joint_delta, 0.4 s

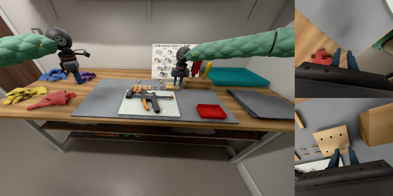R joints 117 39 -120 103 -72 74 56, 782 -178 59, 0 0 -100, 0 -100 0, 27. L joints 114 73 -99 119 -78 98 -14, 624 420 156, 0 0 -100, -87 -50 0, 21. Torso joints 485. Base. Head 3 38. Camera 147 7 436, 78 4 -63, 5 -100 0

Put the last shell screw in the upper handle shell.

R493501498503493494503500 B500500500
